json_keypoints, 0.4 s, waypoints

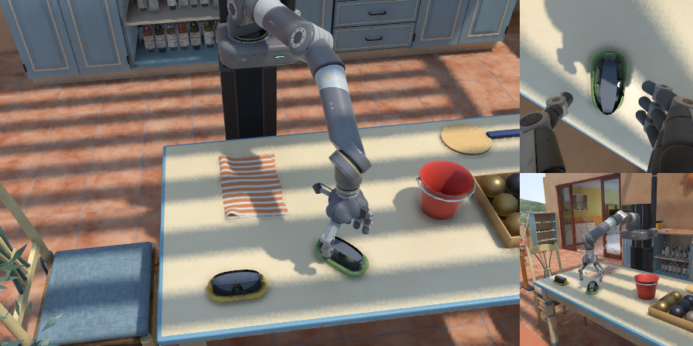R 802 177 96, 2 2 -100, -66 76 0, 117, tips 0 -72 176, 30 69 178, 0 69 178, -30 69 178. Camera 1703 -139 1203, -73 7 -68, 12 99 -2
{"arm": {"points": [800.0, 174.7, 216.3, 847.4, 125.2, 96.2, 757.3, 229.0, 96.5], "thumb": [0.0, -71.7, 176.1], "index": [30.3, 69.0, 178.0], "middle": [0.0, 69.0, 178.3], "ring": [-30.3, 69.0, 178.5]}}

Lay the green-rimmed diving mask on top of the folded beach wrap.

{"arm": {"points": [799.5, 178.8, 153.1, 846.6, 128.1, 33.2, 756.3, 232.4, 33.0], "thumb": [0.0, -72.1, 176.1], "index": [30.3, 69.7, 177.7], "middle": [0.0, 69.7, 178.6], "ring": [-30.3, 69.4, 178.4]}}
